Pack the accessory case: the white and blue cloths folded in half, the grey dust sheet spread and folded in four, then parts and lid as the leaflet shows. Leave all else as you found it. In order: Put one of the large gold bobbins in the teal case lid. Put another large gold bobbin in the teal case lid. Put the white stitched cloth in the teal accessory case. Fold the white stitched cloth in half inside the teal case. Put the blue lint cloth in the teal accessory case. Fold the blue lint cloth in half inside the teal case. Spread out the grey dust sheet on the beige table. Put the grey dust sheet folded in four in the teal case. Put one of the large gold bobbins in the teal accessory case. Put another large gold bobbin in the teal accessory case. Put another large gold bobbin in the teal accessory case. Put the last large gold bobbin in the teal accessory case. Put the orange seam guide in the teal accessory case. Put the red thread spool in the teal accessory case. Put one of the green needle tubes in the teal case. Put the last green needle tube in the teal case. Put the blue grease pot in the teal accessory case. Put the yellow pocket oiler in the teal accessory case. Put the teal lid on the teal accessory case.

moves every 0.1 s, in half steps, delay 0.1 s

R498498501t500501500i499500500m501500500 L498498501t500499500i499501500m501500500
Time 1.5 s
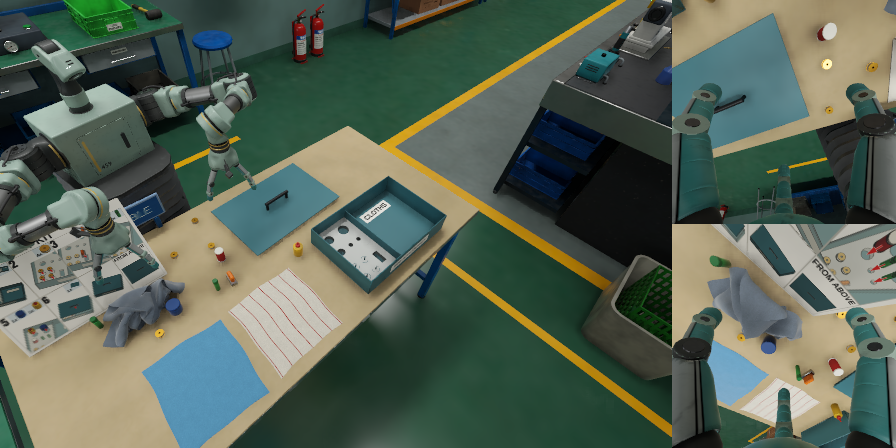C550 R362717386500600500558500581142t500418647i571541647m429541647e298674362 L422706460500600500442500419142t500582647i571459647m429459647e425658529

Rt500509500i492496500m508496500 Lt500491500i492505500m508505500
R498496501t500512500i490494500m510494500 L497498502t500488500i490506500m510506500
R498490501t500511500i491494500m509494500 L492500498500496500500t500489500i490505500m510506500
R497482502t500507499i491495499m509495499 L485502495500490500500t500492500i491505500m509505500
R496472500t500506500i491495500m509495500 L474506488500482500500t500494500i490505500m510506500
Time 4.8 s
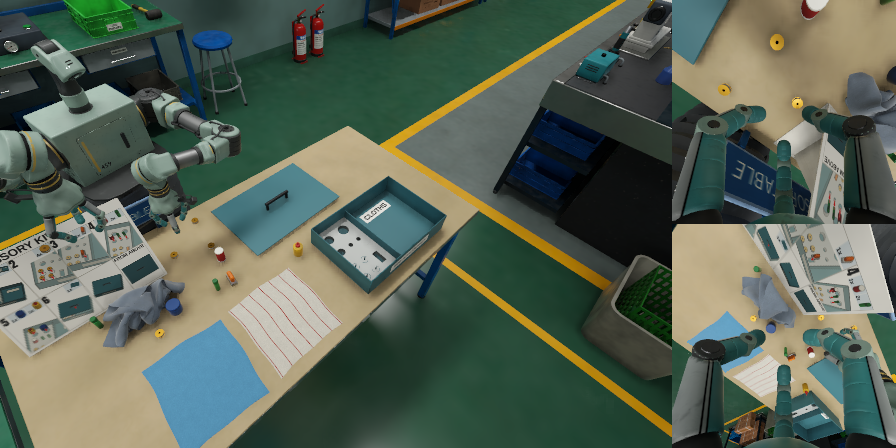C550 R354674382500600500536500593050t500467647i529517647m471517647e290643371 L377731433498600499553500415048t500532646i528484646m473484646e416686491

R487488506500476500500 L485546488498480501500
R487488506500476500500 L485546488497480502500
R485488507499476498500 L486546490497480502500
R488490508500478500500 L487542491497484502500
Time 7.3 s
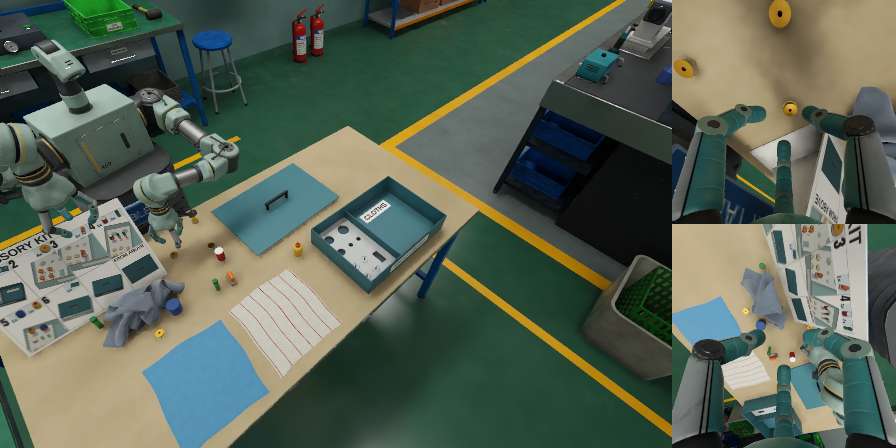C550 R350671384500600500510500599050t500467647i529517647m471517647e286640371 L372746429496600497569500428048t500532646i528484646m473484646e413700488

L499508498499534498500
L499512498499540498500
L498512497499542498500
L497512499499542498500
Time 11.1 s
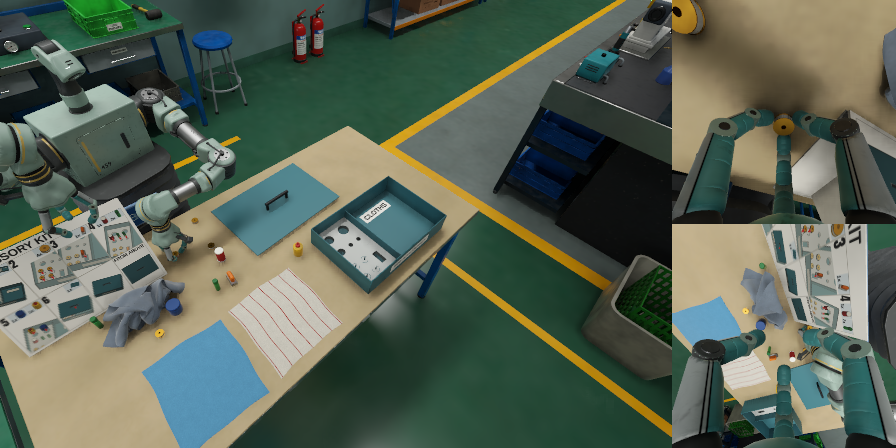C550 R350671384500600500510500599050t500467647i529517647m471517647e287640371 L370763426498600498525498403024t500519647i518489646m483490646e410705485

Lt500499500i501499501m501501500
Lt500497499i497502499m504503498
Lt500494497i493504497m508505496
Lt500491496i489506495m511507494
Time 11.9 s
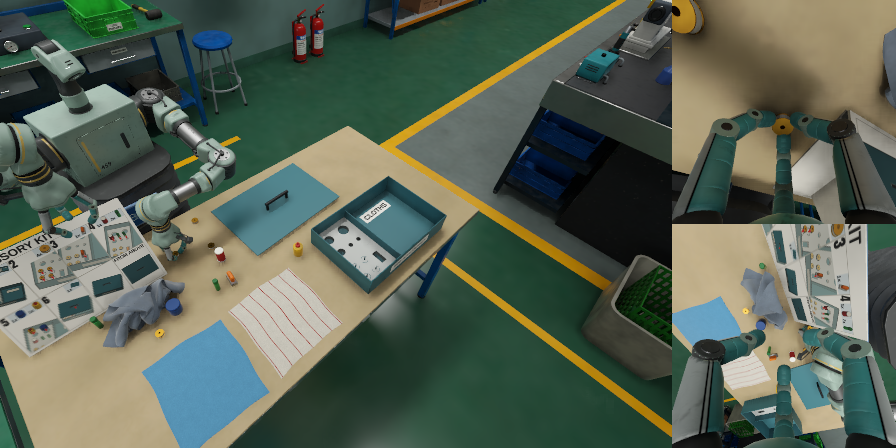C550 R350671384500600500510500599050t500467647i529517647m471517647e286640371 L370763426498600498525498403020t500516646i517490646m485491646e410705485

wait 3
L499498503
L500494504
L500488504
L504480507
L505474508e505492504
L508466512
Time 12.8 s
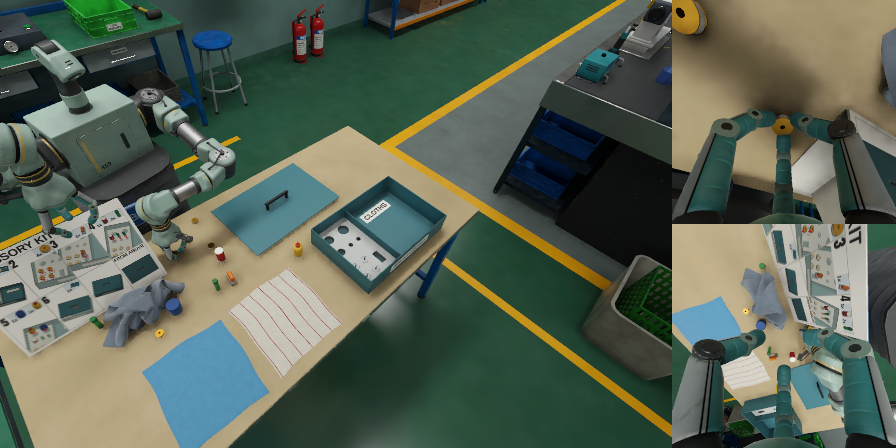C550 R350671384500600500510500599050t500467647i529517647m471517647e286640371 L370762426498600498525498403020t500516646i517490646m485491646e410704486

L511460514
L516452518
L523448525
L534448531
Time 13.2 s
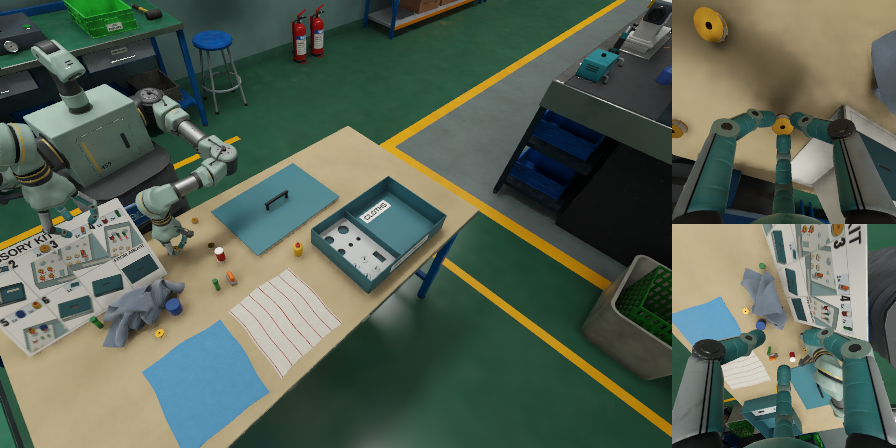C550 R350671384500600500510500599050t500467647i529517647m471517647e286640371 L372756428498600498525498403020t500516646i517490646m485491646e412701487

L550452537
L566460543
L582468550
L591474553
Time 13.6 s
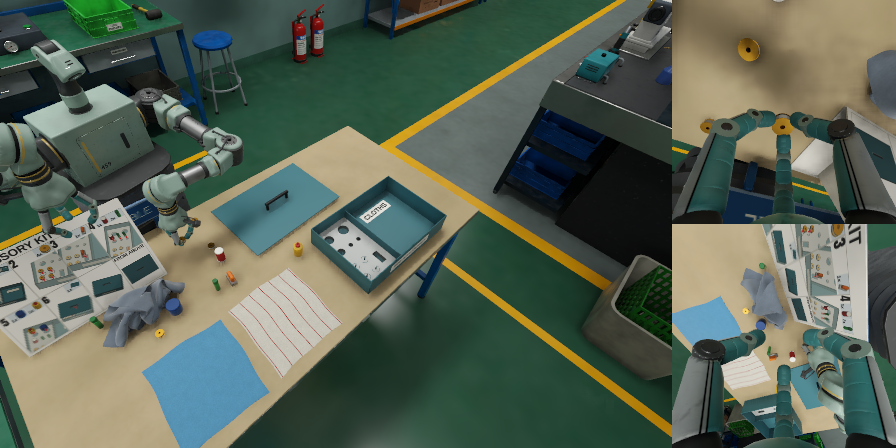C550 R350671384500600500510500599050t500467647i529517647m471517647e286640371 L379748433498600497525498403020t500516646i517490646m485491646e417695494

L597478555
L598480554e530482576
L599484551e525486572
L602490541e519490564
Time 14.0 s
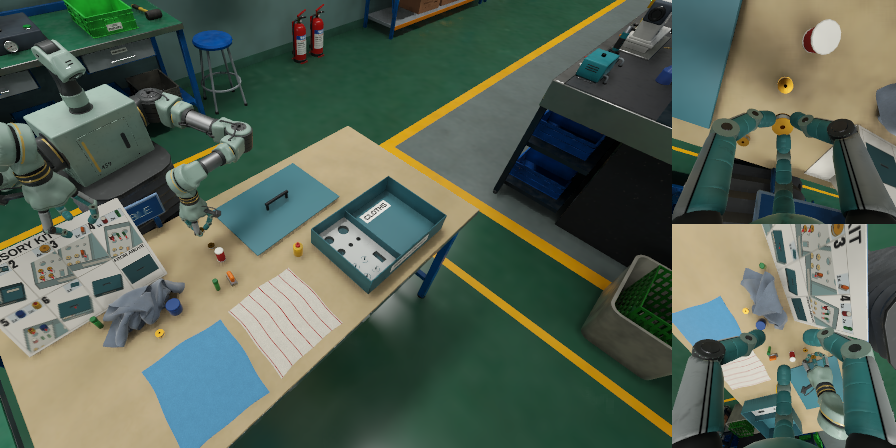C550 R350671384500600500510500599050t500467647i529517647m471517647e286640371 L395745441498600497525498403020t500516646i517490646m485491646e424691507

L606496532
L609506518
L610512508
L610518501
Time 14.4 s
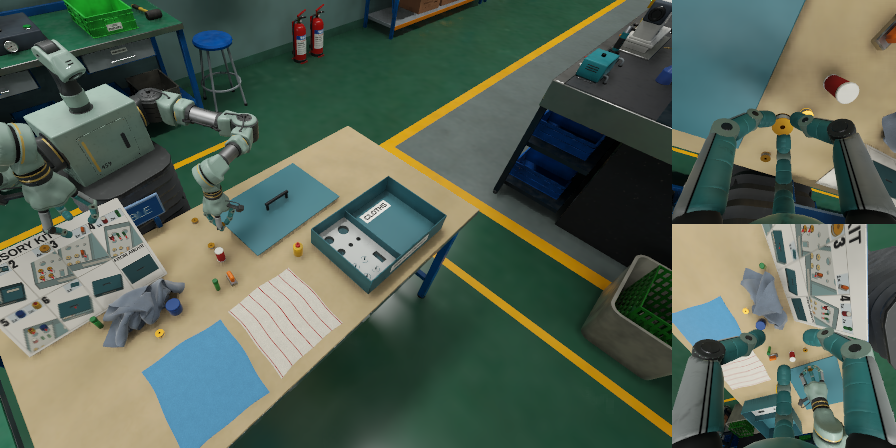C550 R350671384500600500510500599050t500467647i529517647m471517647e286640371 L413744446497600497525498403020t500516646i517490646m485491646e427689517

L609520497i490505495
L608520495
L606520494
L598522497
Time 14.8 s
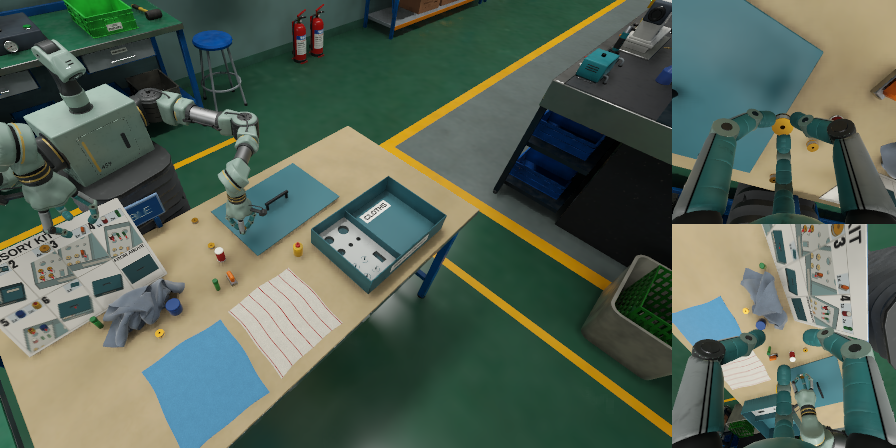C550 R350671384500600500510500599050t500467647i529517647m471517647e286640371 L432747445497600498525499403020t500516646i517490646m485491646e427689517

L582526498
L557532499
L533536500
L514536500
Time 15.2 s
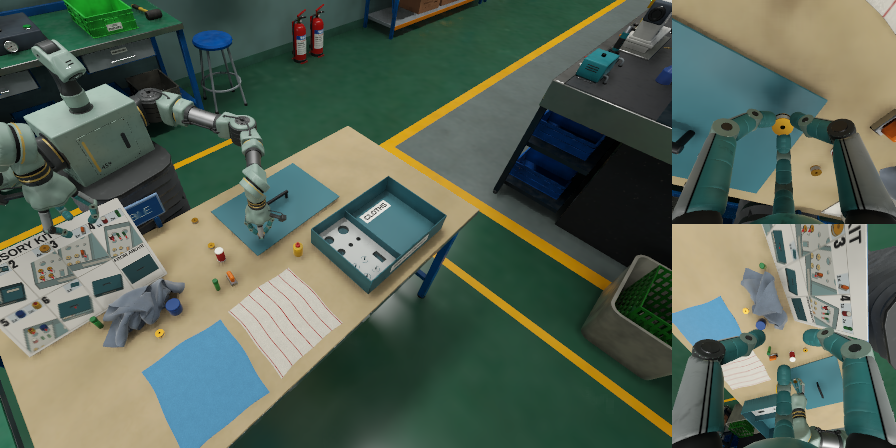C550 R350671384500600500510500599050t500467647i529517647m471517647e286640371 L447752444497600498525499403020t500516646i517490646m485491646e426690513

L504534502
L499528503
L499522503
L499512503
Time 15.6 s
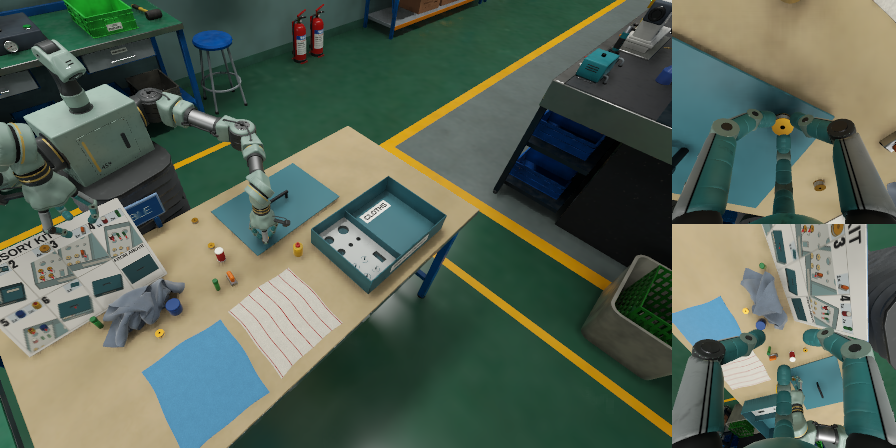C550 R350671384500600500510500599050t500467647i529517647m471517647e286640371 L449758444497600498525498403020t500516646i517490646m485491646e425694511

L498508501
hold
hold
hold
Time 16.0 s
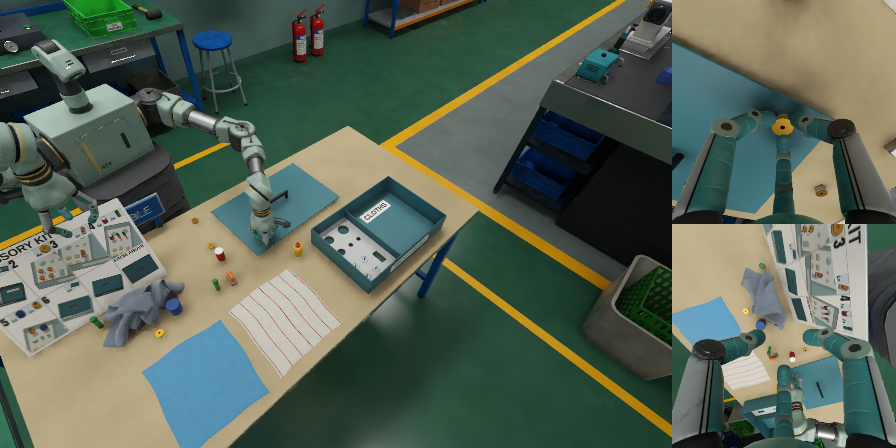C550 R350671384500600500510500599050t500467647i529517647m471517647e286640371 L449760444498600497525498403020t500516646i517490645m485491646e425695511

hold
Lt500497499i495503498m505503498
Lt500501500i500501500m500501500
Lt500502500i501499500m499499500
L498504504t500503500i502499500m498499500
Lt500503500i503498500m497498500
Lt500510500i508495500m492496500
Lt500513501i512493502m489494501
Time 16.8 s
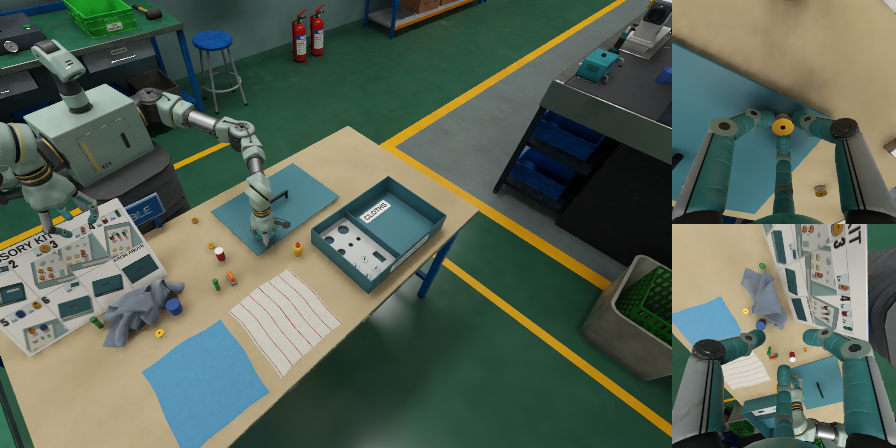C550 R350671384500600500510500599050t500467647i529517647m471517647e286640371 L449760444498600497525498403023t500519646i518490645m483490646e425695511

Lt500513501i513493502m489494501
Lt500510500i512493502m491495501
Lt500504500i511494502m493497501
Lt500498500i502499501m500501500
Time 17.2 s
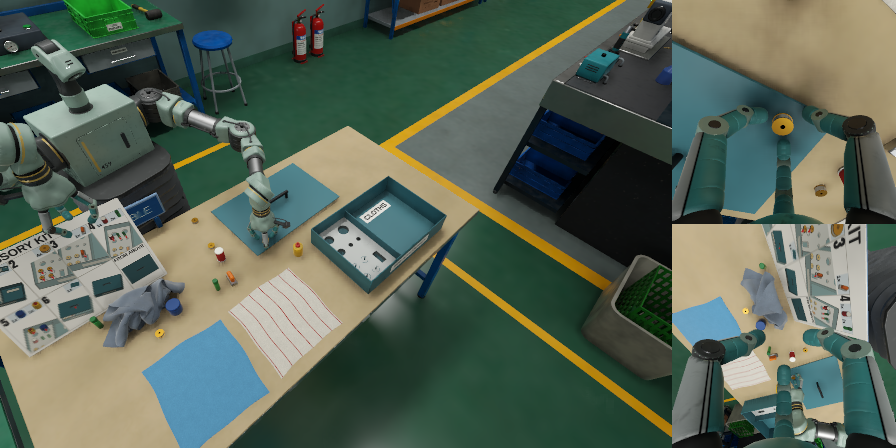C550 R350671384500600500510500599050t500467647i529517647m471517647e286640371 L449760444498600497525498403047t500533646i526485645m473484646e425695511

Lt500493499i495503500m507504498
Lt500490498i490506498m512507497
Lt500491498i489506498m512506497
Li491505498m508505498
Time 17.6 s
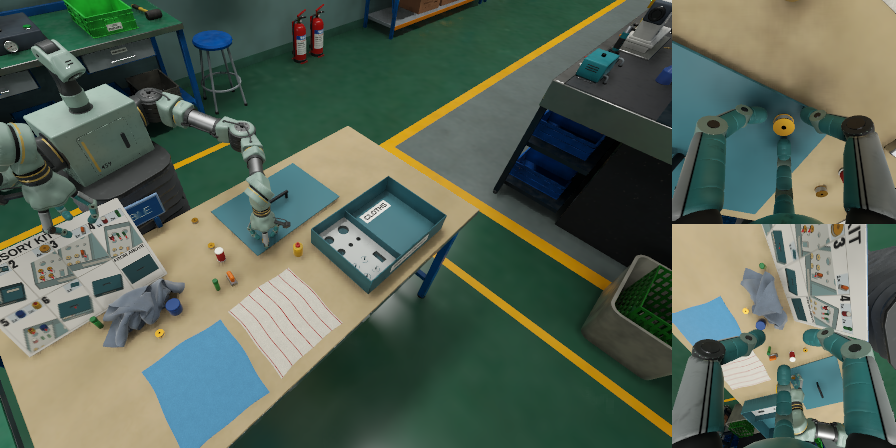C550 R350671384500600500510500599050t500467647i529517647m471517647e286640371 L449760444498600498525498403039t500528645i524486645m477487645e425695511

Lt500506502i507496503m493496502
Lt500508503i509495504m491495503
Lt500509503
Lt500507502i507496503
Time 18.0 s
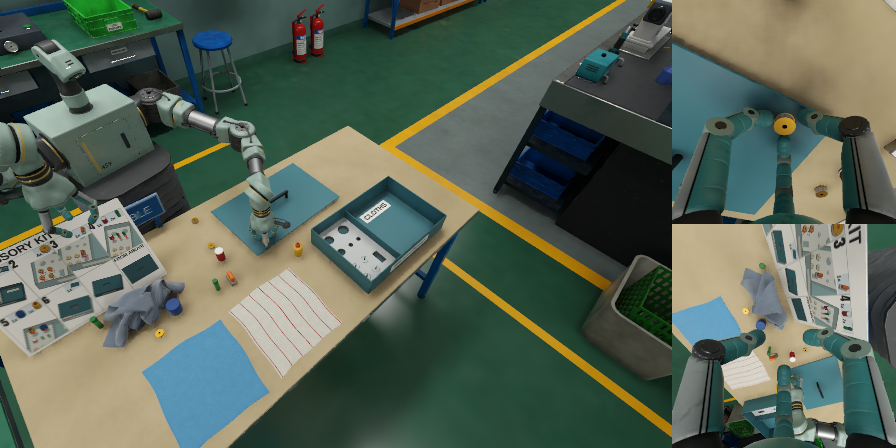C550 R350671384500600500510500599050t500467647i529517647m471517647e286640371 L449760444498600497525498403035t500527646i521488644m478487645e425695511

L499500503i507496502m498499501
L499494503i508495503m498499501
L499488503t500502501i508495503
L496476505t500499500i507496502m499500500
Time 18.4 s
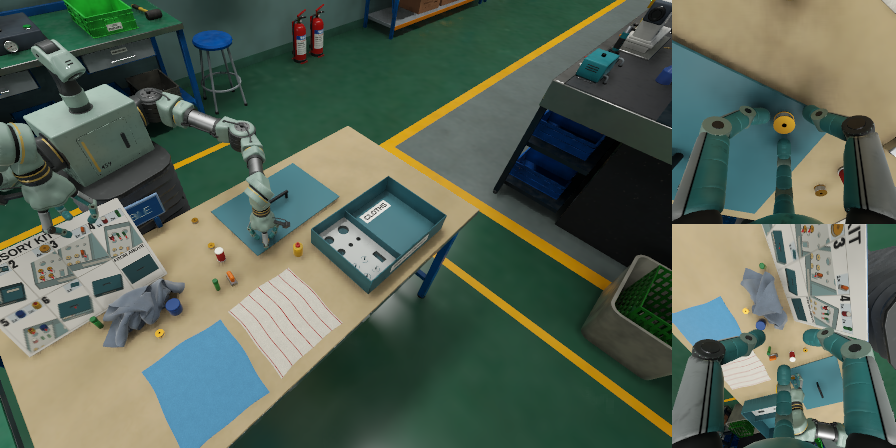C550 R350671384500600500510500599050t500467647i529517647m471517647e286640371 L449760444498600497525498403045t500534647i524486646m474485647e425695511

L492464505t500496499m500500499
L481452507i499501500m501500500
L470448509i496502499
L455446512
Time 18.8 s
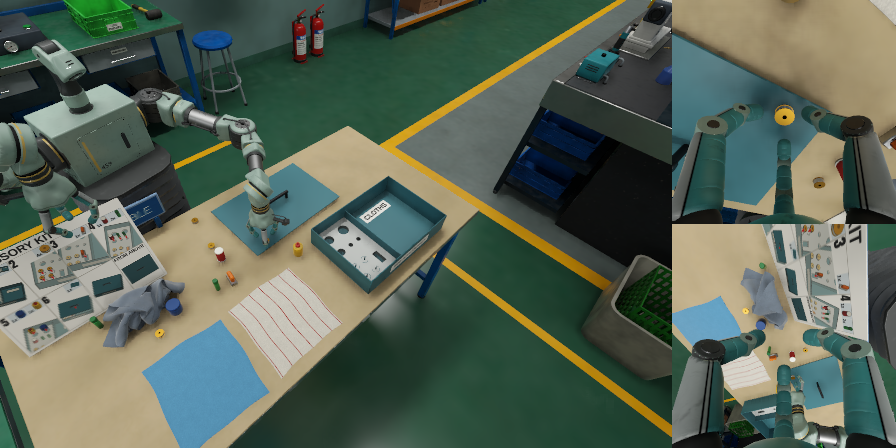C550 R350671384500600500510500599050t500467647i529517647m471517647e286640371 L448755444498600498525498403048t500531647i530482648m474485646e426692512

L444448517i497502499e507480526
L430456521e507490526
L418466524
L407478529
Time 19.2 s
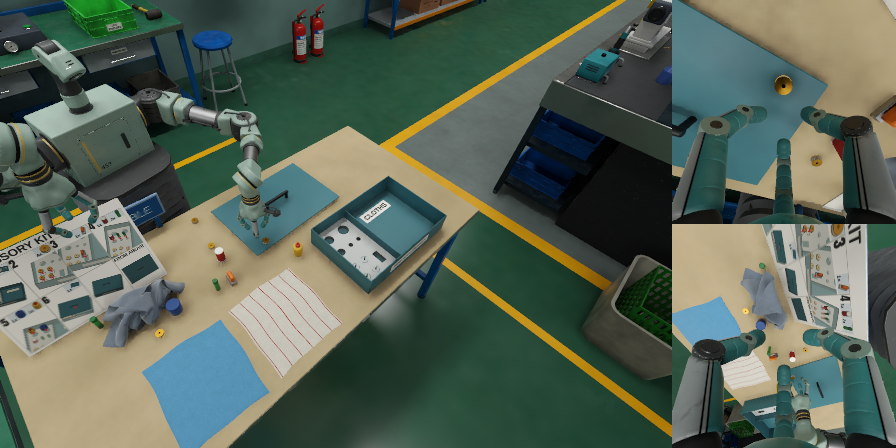C550 R350671384500600500510500599050t500467647i529517647m471517647e286640371 L440747446498600497525498403044t500530647i526485647m474485647e427688518

L399490531502500499500
L393498533
L390500532
L391500534503500501500
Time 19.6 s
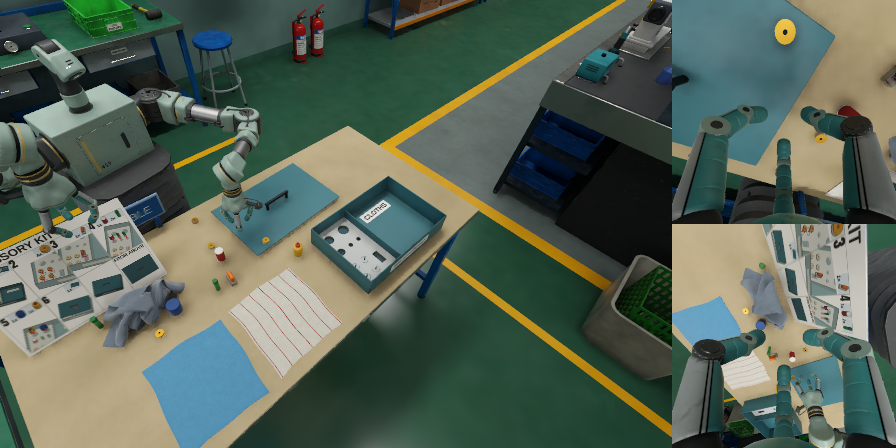C550 R350671384500600500510500599050t500467647i529517647m471517647e286640371 L424745451499600498525498403044t500530647i526485647m474485647e428688523

L391500534
L391500534503500501500
L391500534
L393502533502500499500e494522475
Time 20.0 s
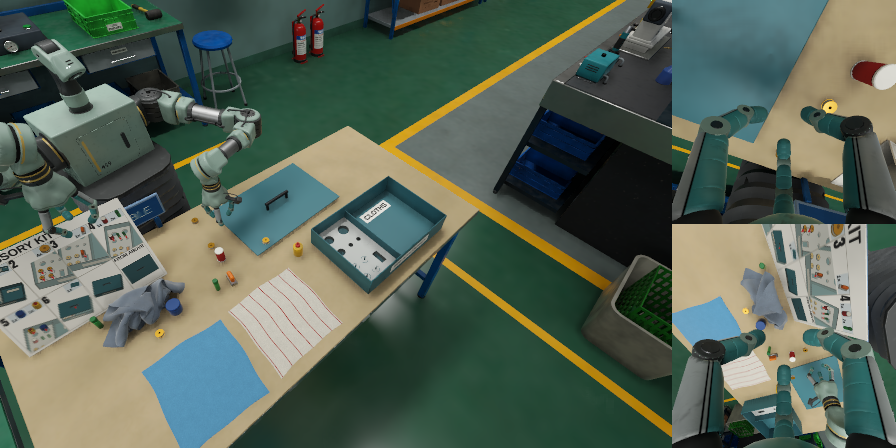C550 R350671384500600500510500599050t500467647i529517647m471517647e286640371 L406745457499600499525499403044t500530647i526485647m474485647e428690524

L396504531e492524469
L407512529e492532472
L421520524
L435534520
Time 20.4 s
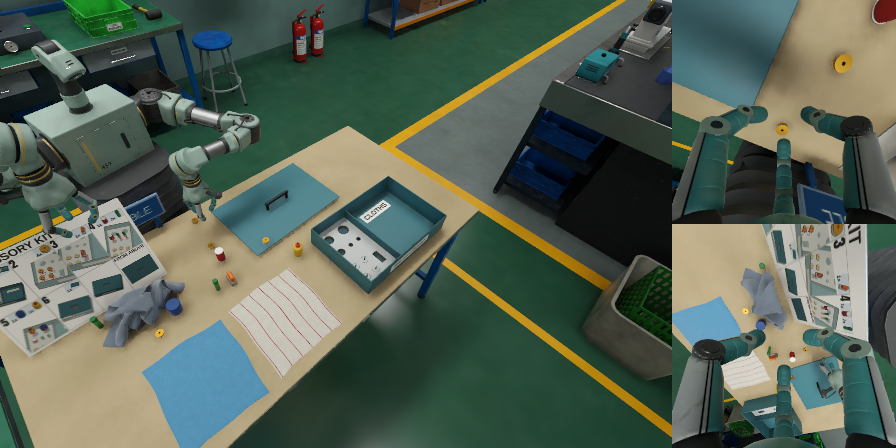C550 R350671384500600500510500599050t500467647i529517647m471517647e286640371 L388746462500600499525499403044t500530647i526485647m474485647e427694520

L447542517
L461544513
L470540509
L481534507
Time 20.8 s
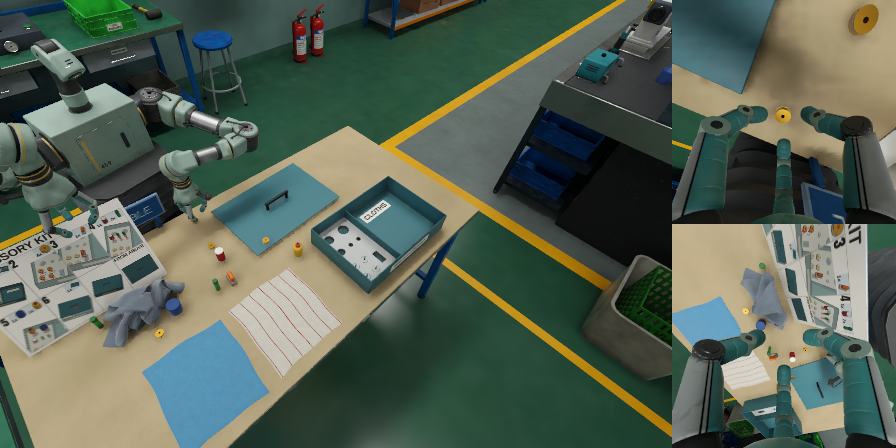C550 R350671384500600500510500599050t500467647i529517647m471517647e286640371 L379753465500600500525500403044t500530647i526485647m474485647e426700517

L489528505
L495524503
L499522503
L499520503
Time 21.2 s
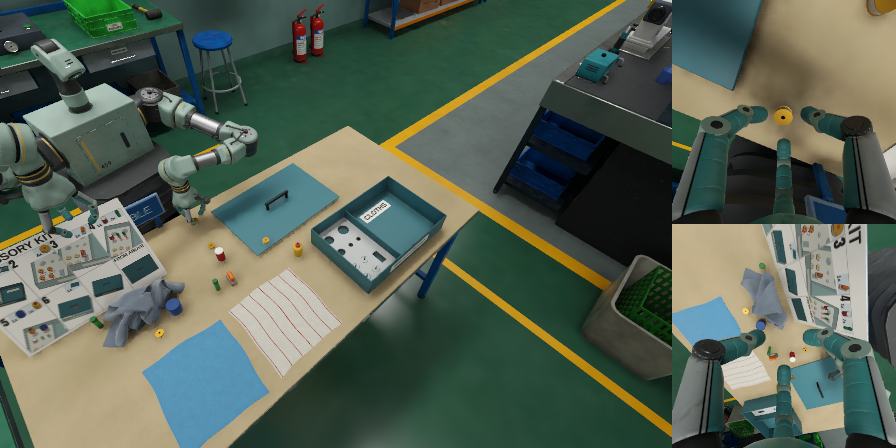C550 R350671384500600500510500599050t500467647i529517647m471517647e286640371 L376758466500600500525500403044t500530647i526485647m474485647e425704516

L499518503
L499516503
L499512503
hold
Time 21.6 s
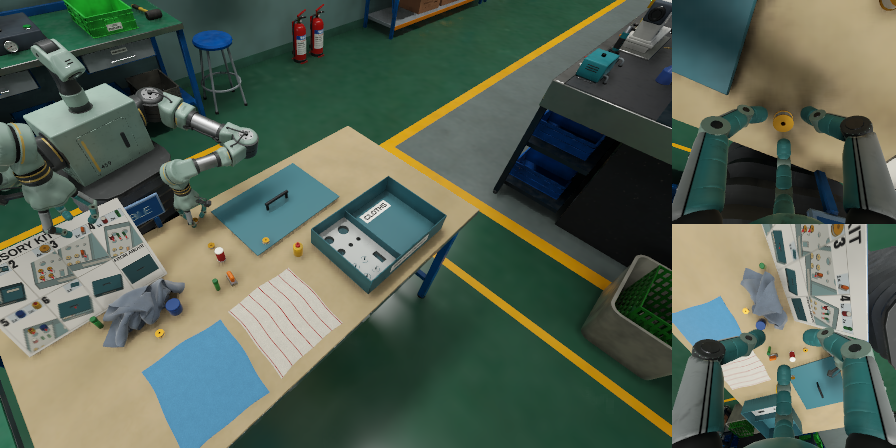C550 R350671384500600500510500599050t500467647i529517647m471517647e286640371 L376762466500600500525500403044t500530647i526485647m474485647e424707517

L498502501
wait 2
Lm499500500
Lt500495500i496502500m504503500
hold
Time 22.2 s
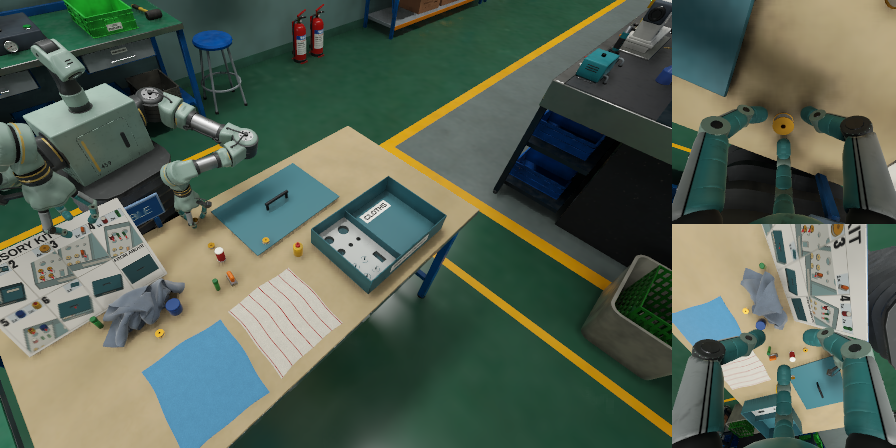C550 R350671384500600500510500599050t500467647i529517647m471517647e286640371 L376763466500600500525500403044t500530647i526485647m475485647e424707517

Lt500495500i496502500m504503500
Lt500495500i496503500m505503500
Lt500495500i496503500m505503500
Lt500495500i496503500m505503500
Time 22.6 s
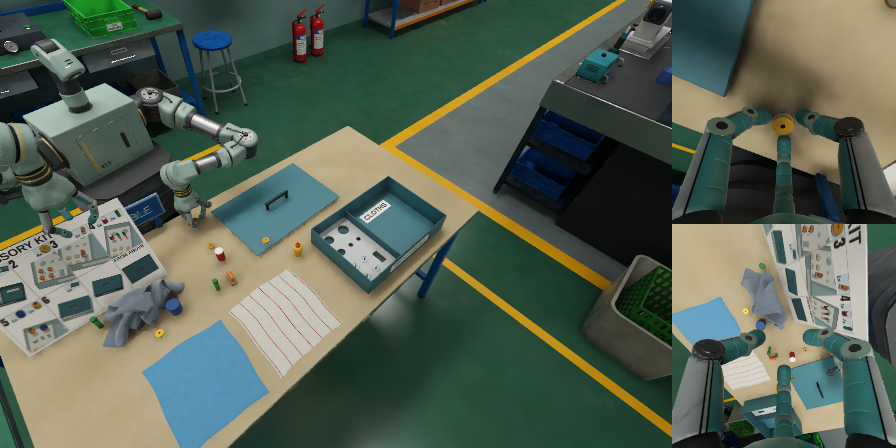C550 R350671384500600500510500599050t500467647i529517647m471517647e286640371 L376763466500600500525500403031t500523647i521488647m480488647e424707517

Lt500495500i495502500m505503500
Lt500495500i495502500m505503500
Lt500499500i499500500m501501500
Lt500496498i495503497m505503497
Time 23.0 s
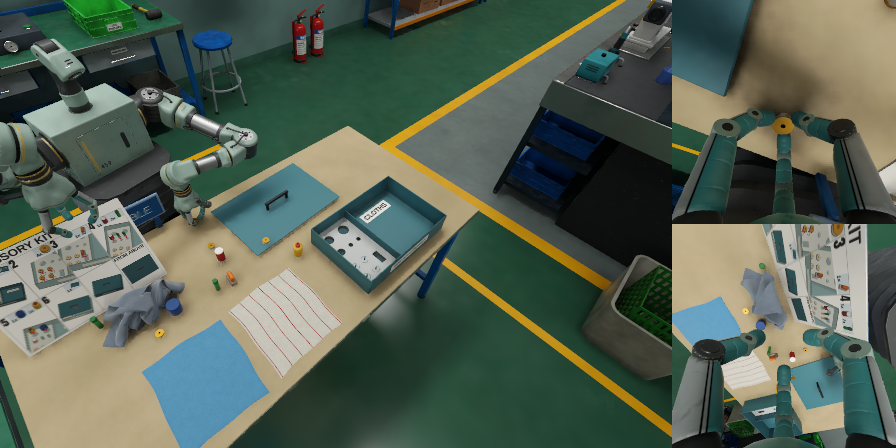C550 R350671384500600500510500599050t500467647i529517647m471517647e286640371 L376763466500600500525500403022t500518647i518490647m484491647e424707517

Lt500493496i491505495m509505495
Lt500491495i489507494m512507493
Lt500492496m511506494
Li490506495
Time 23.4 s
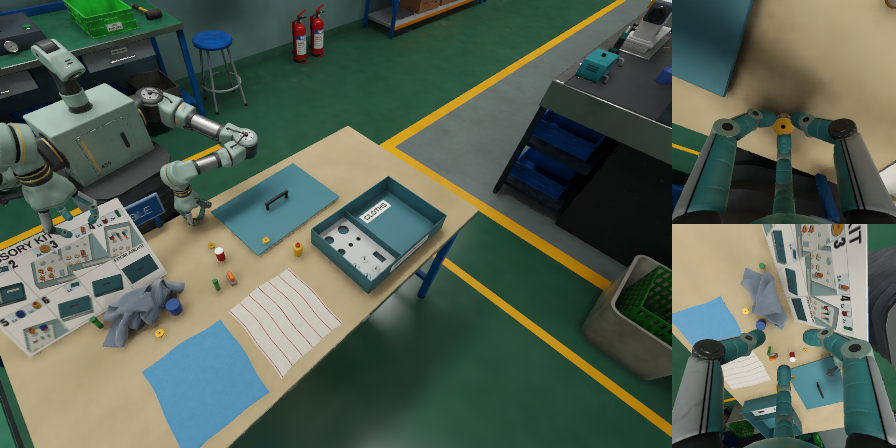C550 R350671384500600500510500599050t500467647i529517647m471517647e286640371 L376763466500600500525500403020t500517646i517491646m485491646e424707517

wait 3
L499496503
L499492503
L499484503
L501476502
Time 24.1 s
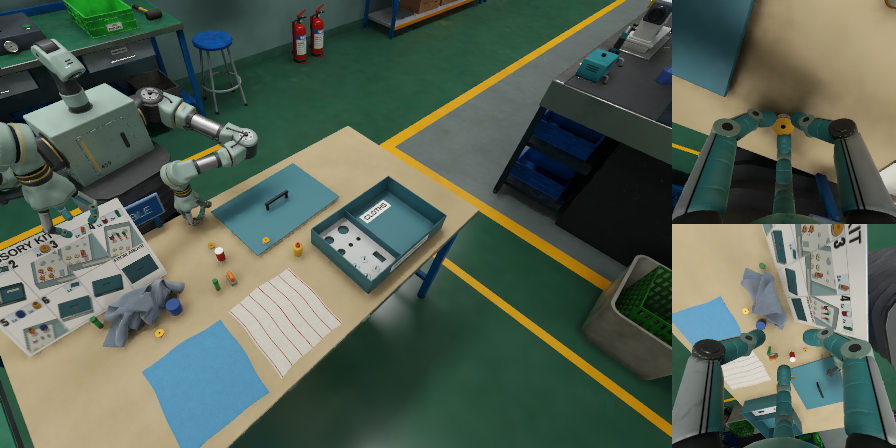C550 R350671384500600500510500599050t500467647i529517647m471517647e286640371 L376762466500600500525500403020t500517646i517491646m485491646e424707517

L503470501
L507462500
L514456500502500499500
L528448499
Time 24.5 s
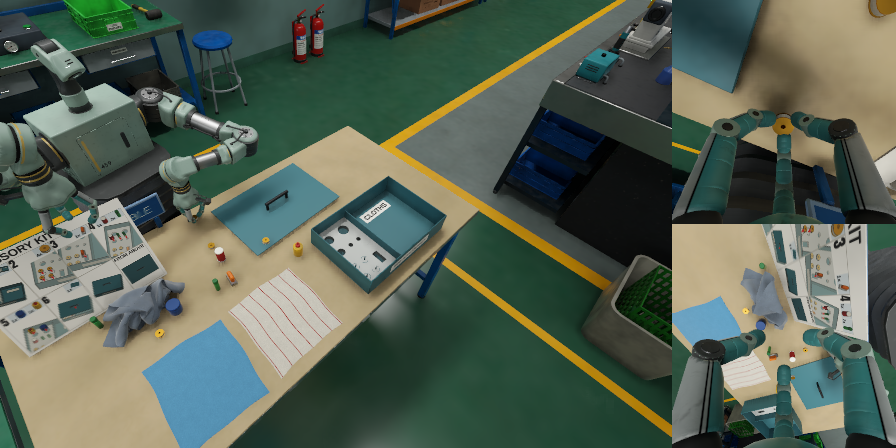C550 R350671384500600500510500599050t500467647i529517647m471517647e286640371 L377758466500600500525500403020t500517646i517491646m485491646e425704517

L541444497
L553442494
L563446495
L577458494
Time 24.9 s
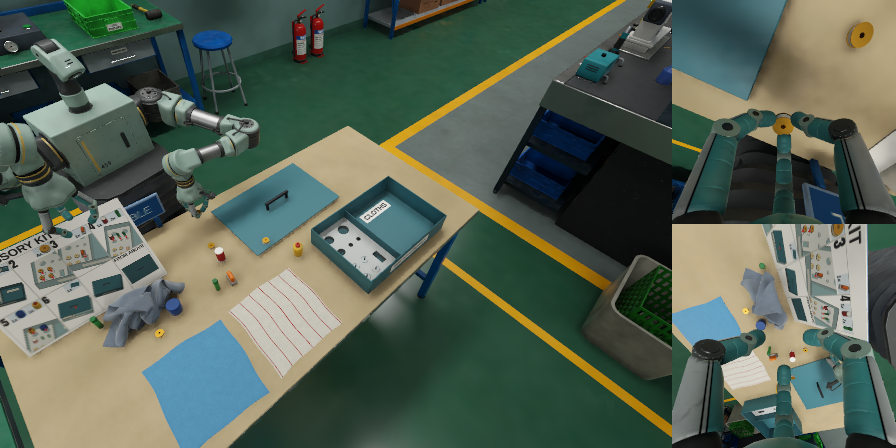C550 R350671384500600500510500599050t500467647i529517647m471517647e286640371 L384749465500600500525500403020t500517646i517491646m485491646e427697519

L589472495
L600486493
L610494494
L613498494e504490533
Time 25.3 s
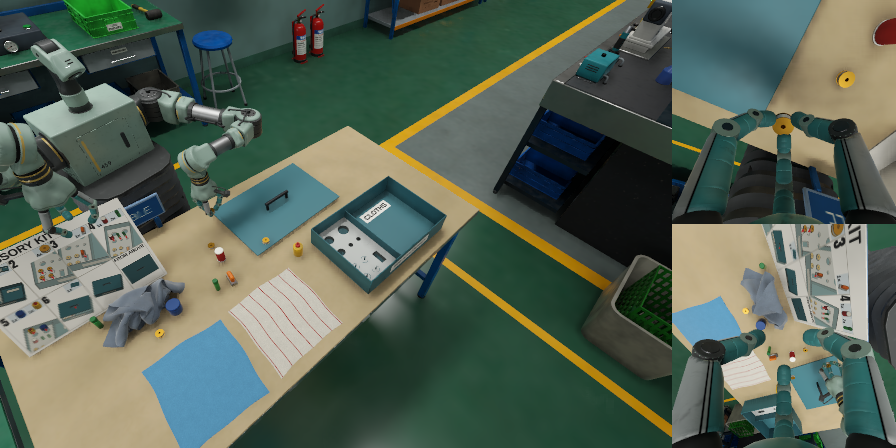C550 R350671384500600500510500599050t500467647i529517647m471517647e286640371 L399744463500600500525500403020t500517646i517491646m485491646e429690526

L613498494e502492522
L613498494
L612498493
L613498494
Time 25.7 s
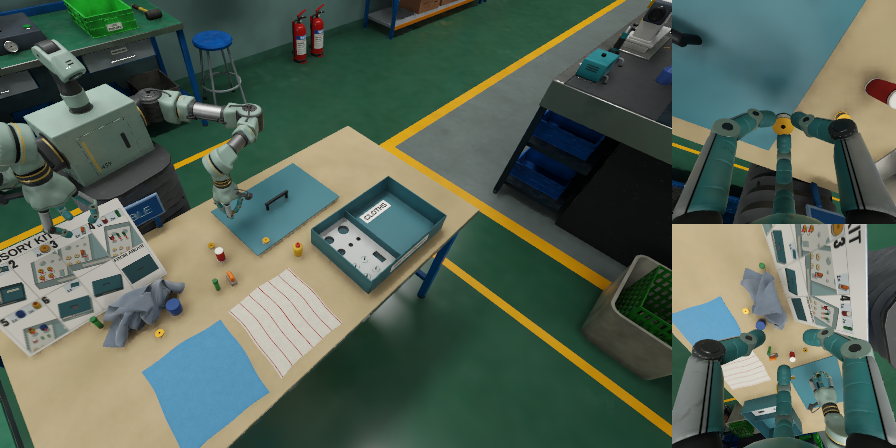C550 R350671384500600500510500599050t500467647i529517647m471517647e286640371 L418744461500600500525501403020t500517646i517491646m485491646e429688530

L613500494
L613500494
L609502492
L603508494
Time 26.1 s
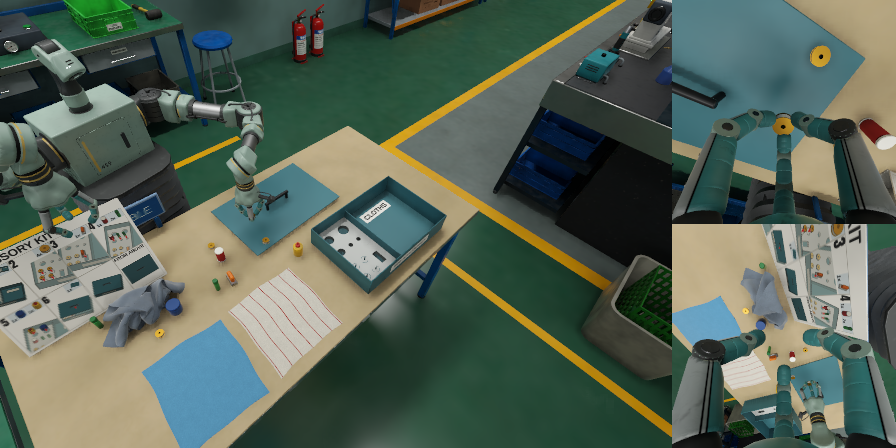C550 R350671384500600500510500599050t500467647i529517647m471517647e286640371 L438745460499600500525501403020t500517646i517491646m485491646e429686530

L594514495
L584524498
L573534499
L557540499
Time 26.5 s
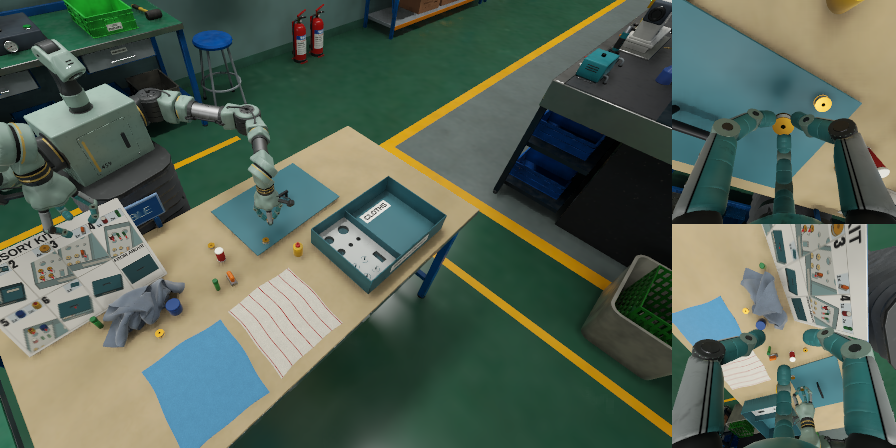C550 R350671384500600500510500599050t500467647i529517647m471517647e286640371 L454748458500600500525501403020t500517646i517491646m485491646e429686525

L540542500
L524540501
L513536501
L503528501
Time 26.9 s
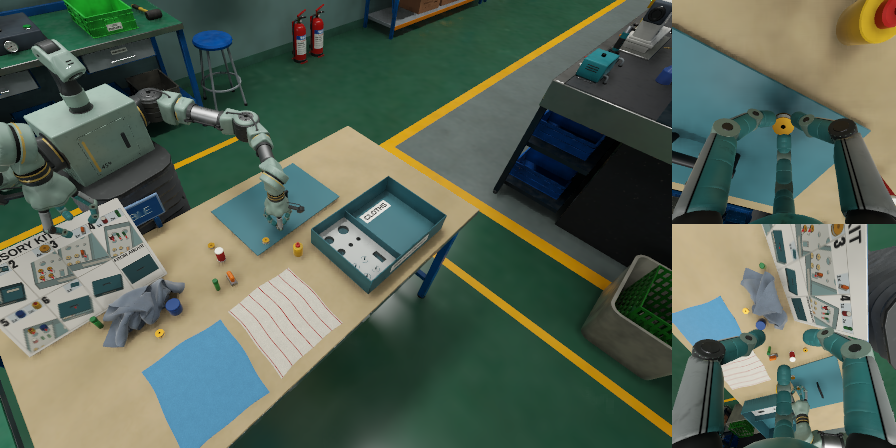C550 R350671384500600500510500599050t500467647i529517647m471517647e286640371 L461755458500600500525500403020t500517646i517491646m485491646e428690520

L498520501
L497512502
L497510502
hold
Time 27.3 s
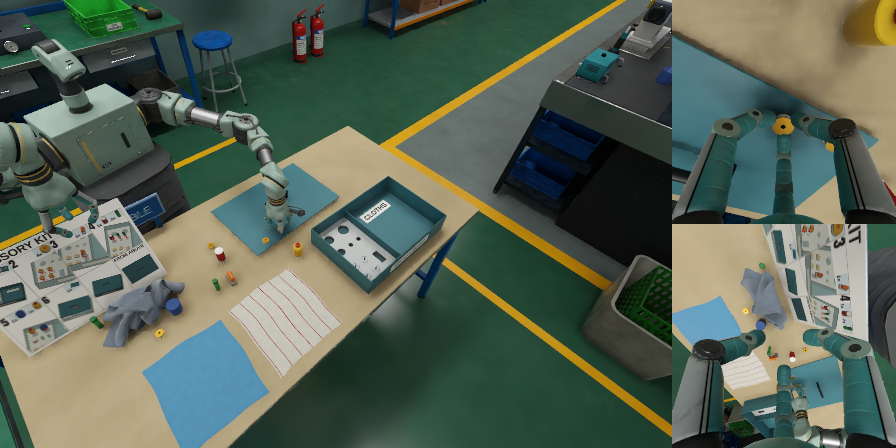C550 R350671384500600500510500599050t500467647i529517647m471517647e286640371 L461759458500600500525500403020t500517646i517491646m485491646e427693520

Li490507495m511505495
hold
hold
Lt500496499i495503498m505503498
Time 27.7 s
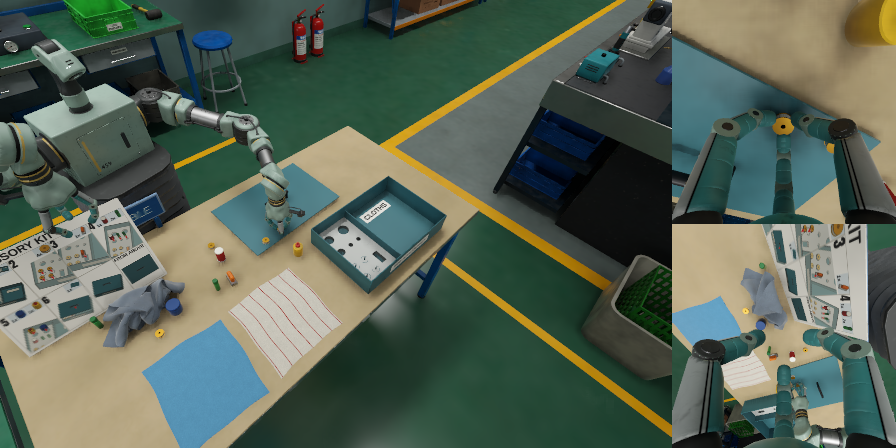C550 R350671384500600500510500599050t500467647i529517647m471517647e286640371 L461760458500600500525500403020t500517646i517491646m485491646e427693520

Lt500499500i499500500m500501500
Lt500502500i501499500m499500500
Lt500503500i502499500m498499500
Lt500504500i503498500m497498500
Lt500508500i507496500m492495500
